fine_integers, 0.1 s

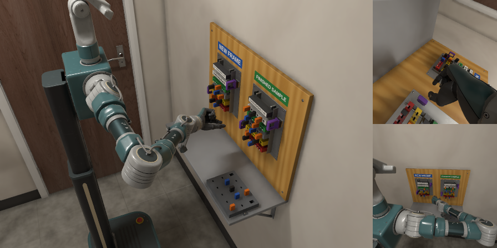R 497 -204 1117, 94 -15 -30, 9 97 -21, 9, tips 15 29 124, 15 64 126, 6 44 74, -10 41 65, -22 40 58. Base. Camera 10 -1183 1974, 26 74 -62, 94 -35 -3
49724,-20437,111708,-594,18834,-2559,942,1490,2949,12423,1500,6422,12550,618,4360,7398,-1007,4090,6509,-2182,3968,5840,0,0,0

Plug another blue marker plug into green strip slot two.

49083,-24633,109433,-301,20463,-2838,978,1501,2955,12428,1525,6330,12541,580,4384,7363,-1008,3992,6580,-2159,3972,5842,18,0,5
